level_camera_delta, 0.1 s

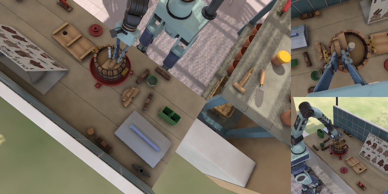R -11 813 416, -24 91 -32, -80 0 59, 15. Base. Camera 1019, 15 96 25, 99 -16 0

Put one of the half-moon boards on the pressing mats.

R500504500500500500492 B500500500
